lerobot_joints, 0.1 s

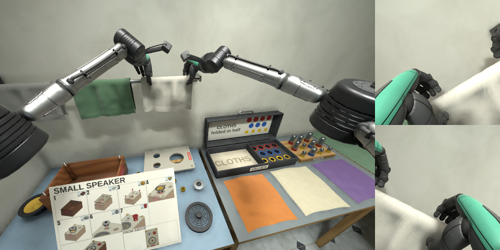R joints 99 32 -88 66 59 -34 50, 736 -113 534, 51 28 -81, 84 5 55, 42, tips 15 19 124, 21 75 125, 4 76 125, -12 75 122, -28 75 109. L joints 93 11 -65 54 37 -63 47, 729 51 541, 42 -7 -91, -91 -5 -41, 40, tips 15 -19 124, 21 -75 125, 4 -74 126, -12 -76 122, -27 -77 109. Torso joints 391. Base. Head -9 32. Camera 90 -14 692, 84 -13 -53, -16 -99 0
{"right_j1.pos": 99.4, "right_j2.pos": 31.6, "right_j3.pos": -87.8, "right_j4.pos": 66.3, "right_j5.pos": 59.0, "right_j6.pos": -34.2, "right_j7.pos": 49.5, "right_grip.pos": 43, "right_thumb_x.pos": 14.7, "right_thumb_y.pos": 18.7, "right_thumb_z.pos": 124.5, "right_index_x.pos": 20.9, "right_index_y.pos": 74.9, "right_index_z.pos": 125.2, "right_middle_x.pos": 4.1, "right_middle_y.pos": 75.9, "right_middle_z.pos": 124.8, "right_ring_x.pos": -12.4, "right_ring_y.pos": 75.5, "right_ring_z.pos": 121.7, "right_little_x.pos": -27.6, "right_little_y.pos": 75.5, "right_little_z.pos": 108.9, "left_j1.pos": 92.7, "left_j2.pos": 11.3, "left_j3.pos": -65.0, "left_j4.pos": 54.2, "left_j5.pos": 37.5, "left_j6.pos": -62.6, "left_j7.pos": 46.9, "left_grip.pos": 42, "left_thumb_x.pos": 14.7, "left_thumb_y.pos": -19.3, "left_thumb_z.pos": 124.5, "left_index_x.pos": 20.9, "left_index_y.pos": -75.0, "left_index_z.pos": 125.2, "left_middle_x.pos": 4.1, "left_middle_y.pos": -74.5, "left_middle_z.pos": 125.5, "left_ring_x.pos": -12.4, "left_ring_y.pos": -75.6, "left_ring_z.pos": 121.7, "left_little_x.pos": -27.4, "left_little_y.pos": -77.1, "left_little_z.pos": 109.1, "t1.pos": 390.9, "forward.pos": 0.0, "left.pos": 0.0, "turn_left.pos": 0.0, "pan.pos": -9.0, "tilt.pos": 31.6}

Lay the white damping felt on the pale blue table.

{"right_j1.pos": 99.4, "right_j2.pos": 31.6, "right_j3.pos": -87.8, "right_j4.pos": 66.3, "right_j5.pos": 59.1, "right_j6.pos": -34.2, "right_j7.pos": 49.5, "right_grip.pos": 36, "right_thumb_x.pos": 14.7, "right_thumb_y.pos": 22.7, "right_thumb_z.pos": 124.4, "right_index_x.pos": 20.9, "right_index_y.pos": 71.1, "right_index_z.pos": 125.2, "right_middle_x.pos": 4.1, "right_middle_y.pos": 71.9, "right_middle_z.pos": 124.8, "right_ring_x.pos": -12.4, "right_ring_y.pos": 70.5, "right_ring_z.pos": 121.7, "right_little_x.pos": -27.6, "right_little_y.pos": 69.5, "right_little_z.pos": 108.9, "left_j1.pos": 92.7, "left_j2.pos": 11.3, "left_j3.pos": -65.0, "left_j4.pos": 54.2, "left_j5.pos": 37.5, "left_j6.pos": -62.6, "left_j7.pos": 46.9, "left_grip.pos": 34, "left_thumb_x.pos": 14.6, "left_thumb_y.pos": -22.4, "left_thumb_z.pos": 124.5, "left_index_x.pos": 20.9, "left_index_y.pos": -71.1, "left_index_z.pos": 125.2, "left_middle_x.pos": 4.1, "left_middle_y.pos": -69.5, "left_middle_z.pos": 125.5, "left_ring_x.pos": -12.4, "left_ring_y.pos": -70.6, "left_ring_z.pos": 121.7, "left_little_x.pos": -27.4, "left_little_y.pos": -72.1, "left_little_z.pos": 109.1, "t1.pos": 390.9, "forward.pos": -0.1, "left.pos": 0.2, "turn_left.pos": 0.0, "pan.pos": -9.0, "tilt.pos": 31.6}
